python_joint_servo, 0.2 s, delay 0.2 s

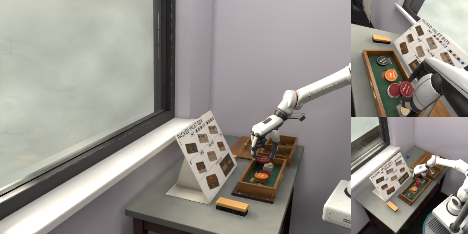R joints 4 -9 131 32 51 -94, 483 96 93, -2 3 -100, 68 74 1, 34, tips 21 28 177, 21 104 178, 9 62 94, -14 59 85, -30 57 77. Torso joints 367. Base. Camera -90 1534 703, 58 -77 -27, -80 -60 1
arm.servo_j([0.068, -0.158, 2.279, 0.559, 0.889, -1.639])
arm.gripper.move(0.034)
arm.move_thumb(0.021, 0.028, 0.177)
arm.move_index(0.021, 0.104, 0.178)
arm.move_middle(0.009, 0.062, 0.094)
arm.move_ring(-0.014, 0.059, 0.085)
arm.move_little(-0.030, 0.057, 0.077)
torso.move(0.367)
base.move(0.000, 0.000, 0.000)

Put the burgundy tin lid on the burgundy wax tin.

arm.servo_j([0.042, -0.153, 2.347, 0.619, 0.857, -1.711])
arm.gripper.move(0.019)
arm.move_thumb(0.021, 0.033, 0.176)
arm.move_index(0.022, 0.098, 0.177)
arm.move_middle(0.009, 0.062, 0.095)
arm.move_ring(-0.014, 0.059, 0.084)
arm.move_little(-0.030, 0.058, 0.076)
